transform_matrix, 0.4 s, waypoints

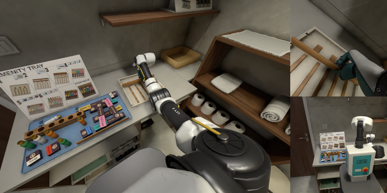R 656 -376 47, -16 4 -99, 99 -4 -17, 2, tips 15 38 124, 23 54 125, 7 54 125, -10 43 56, -21 40 52. Base. Head -32 47. Camera 83 -46 579, 55 -36 -76, -52 -85 2
matrix: 0.048 0.985 -0.163 0.656 0.998 -0.042 0.038 -0.376 0.030 -0.165 -0.986 0.047; gripper: 0.002; thumb: 0.015 0.038 0.124; index: 0.023 0.054 0.125; middle: 0.007 0.054 0.125; ring: -0.010 0.043 0.056; little: -0.021 0.040 0.052
base: 0.000 0.000 0.000
head: -0.551 0.815

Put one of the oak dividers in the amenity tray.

matrix: 0.044 0.997 -0.065 0.654 0.999 -0.042 0.031 -0.376 0.028 -0.067 -0.997 0.043; gripper: 0.000; thumb: 0.016 0.048 0.120; index: 0.022 0.049 0.123; middle: 0.006 0.050 0.123; ring: -0.010 0.043 0.055; little: -0.020 0.040 0.053
